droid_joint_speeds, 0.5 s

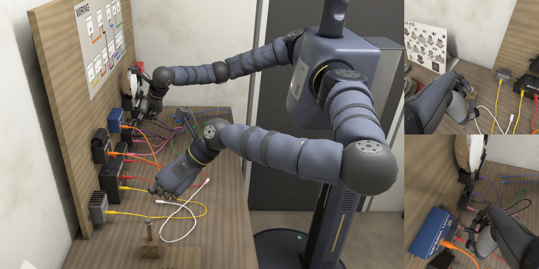R joints 64 13 -61 76 32 -100 151, 674 -78 190, 47 38 -80, 1 -90 -43, 1, tips 16 34 106, 19 56 108, 6 45 63, -10 43 56, -22 42 51. L joints 92 81 -101 121 54 -56 110, 521 339 230, 26 -47 -85, -69 -70 17, 10, tips 17 -29 106, 17 -65 108, 7 -43 74, -10 -40 66, -21 -39 59. Torso joints 754. Base. Camera 417 1005 781, 1 -86 -51, -100 -2 1

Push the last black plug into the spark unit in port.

[0.00, 0.00, 0.00, -0.01, 0.00, 0.01, -0.01, 1.00, 0.000, 0.000, 0.000, 0.000, 0.000, 0.000, 0.000, 0.000, 0.000, 0.000, 0.000, 0.000, 0.000, 0.000, 0.000, 0.00, 0.00, 0.00, 0.00, 0.00, 0.00, 0.00, 0.89, 0.000, 0.000, 0.000, 0.000, 0.000, 0.000, 0.000, 0.000, 0.000, 0.000, 0.000, 0.000, 0.000, 0.000, 0.000, 0.000, 0.000, 0.000, 0.000]
